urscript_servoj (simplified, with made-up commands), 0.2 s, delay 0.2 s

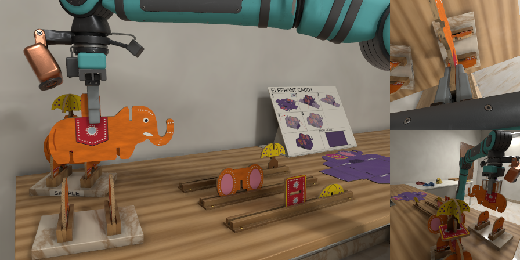R joints -43 18 70 0 92 -28, 633 531 244, 0 -1 -100, -95 32 0, 6. Camera 19 754 348, 77 -60 -20, -61 -79 2
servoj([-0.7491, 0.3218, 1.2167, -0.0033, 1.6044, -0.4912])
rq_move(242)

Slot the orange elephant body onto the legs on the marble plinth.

servoj([-0.7675, 0.3330, 1.2437, 0.0000, 1.5603, -0.4687])
rq_move(255)
